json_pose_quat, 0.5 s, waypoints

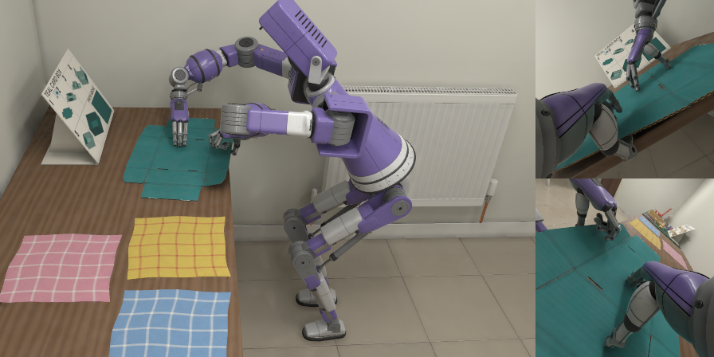R 583 -178 15, 3 4 -100, -5 100 3, 96, tips 16 -13 122, 21 106 124, 4 105 125, -13 107 122. L 446 -66 15, 42 0 -91, -91 0 -42, 27, tips 17 -18 106, 16 -76 107, 6 -44 74, -10 -40 66. Base. Camera 498 1731 1051, -11 -84 -54, -99 9 6
{"right": {"position": [0.583, -0.178, 0.015], "rotation": [0.016, -0.024, 0.999, 0.018], "gripper": 0.096, "thumb": [0.016, -0.013, 0.122], "index": [0.021, 0.106, 0.124], "middle": [0.004, 0.105, 0.125], "ring": [-0.013, 0.107, 0.122]}, "left": {"position": [0.446, -0.066, 0.015], "rotation": [0.152, -0.690, 0.692, -0.149], "gripper": 0.027, "thumb": [0.017, -0.018, 0.106], "index": [0.016, -0.076, 0.107], "middle": [0.006, -0.044, 0.074], "ring": [-0.010, -0.040, 0.066]}, "base": [0.000, 0.000, 0.000]}

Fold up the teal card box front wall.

{"right": {"position": [0.581, -0.179, 0.002], "rotation": [0.009, -0.024, 1.000, 0.015], "gripper": 0.089, "thumb": [0.018, -0.008, 0.123], "middle": [0.005, 0.096, 0.127]}, "left": {"position": [0.452, -0.067, 0.028], "rotation": [0.151, -0.691, 0.692, -0.148], "gripper": 0.026, "thumb": [0.015, -0.019, 0.105], "middle": [0.006, -0.044, 0.073], "ring": [-0.010, -0.040, 0.065]}}
